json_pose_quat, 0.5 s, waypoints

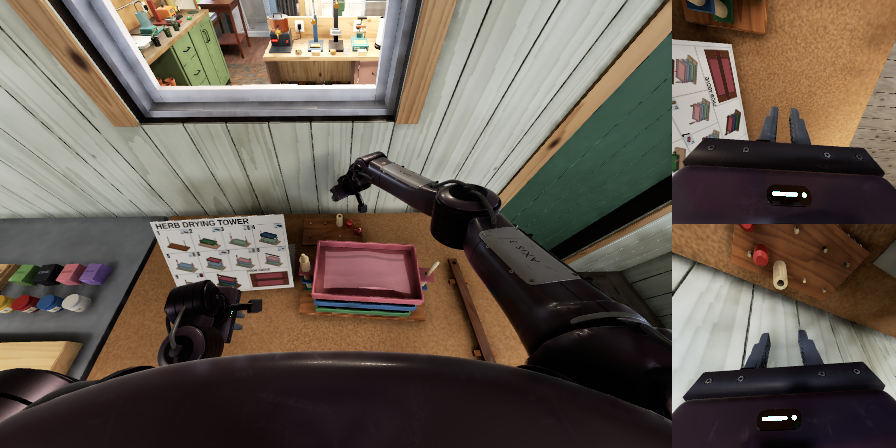R 720 -15 197, 43 28 -86, -53 85 1, 40. L 257 250 231, 6 0 -100, -100 1 -6, 16. Base. Head 0 54. Camera 129 2 842, 58 0 -82, 0 -100 0
{"right": {"position": [0.720, -0.015, 0.197], "rotation": [0.255, -0.264, 0.927, 0.076], "gripper": 0.040}, "left": {"position": [0.257, 0.250, 0.231], "rotation": [0.020, -0.704, 0.709, -0.021], "gripper": 0.016}, "base": [0.000, 0.000, 0.000], "head": [-0.001, 0.951]}

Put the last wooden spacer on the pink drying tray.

{"right": {"position": [0.720, -0.015, 0.191], "rotation": [0.256, -0.264, 0.927, 0.075]}, "left": {"position": [0.257, 0.250, 0.232]}}
